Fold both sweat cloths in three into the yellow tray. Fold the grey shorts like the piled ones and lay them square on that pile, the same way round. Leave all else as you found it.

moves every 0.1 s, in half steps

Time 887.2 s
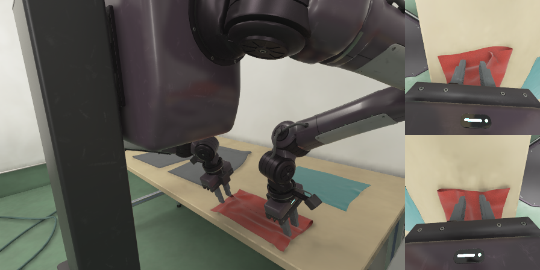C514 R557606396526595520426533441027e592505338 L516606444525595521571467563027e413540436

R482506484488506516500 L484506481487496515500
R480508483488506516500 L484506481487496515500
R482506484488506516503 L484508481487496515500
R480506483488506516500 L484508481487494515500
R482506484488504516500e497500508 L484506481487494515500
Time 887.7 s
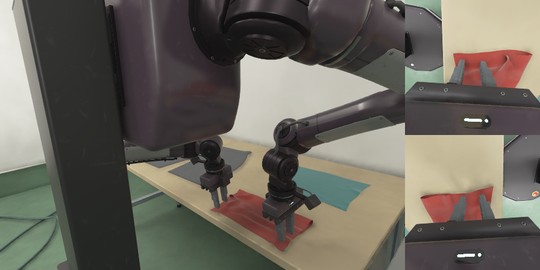C514 R552608392511599508419514443027e592507337 L512608440511599509571486569030e421548412

R481506486489504515500 L486506482489496515500
R482504487489504515500 L487504483491496513500
R484504488491504513500 L488502486490496510500
R487504491493504510500 L489504487491498508500
L493502492495500506500
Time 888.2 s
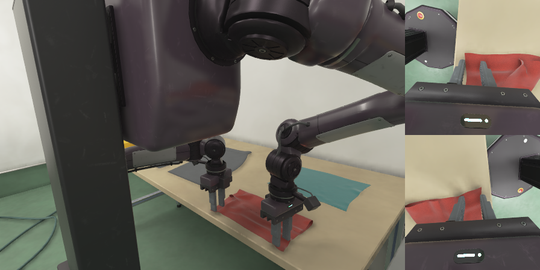C514 R548609389500600500416500446030e591508338 L509609436500600500570500571030e429550399

L497500498499500502500
hold
hold
R498502499 L500502500500498500500
R500506497 L502504501
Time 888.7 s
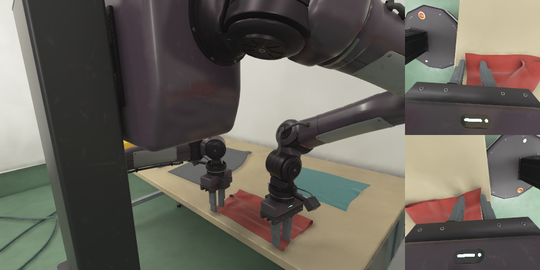C514 R548609389500600500416500446030e591508338 L509610436500600500570500572030e430550399

R500510497500502500500 L500508503500496500500
R501510498 L499510502500496500500
R500508500500502500500 L499508502500496500500
R500506500 L500506503
L499506502500498500500
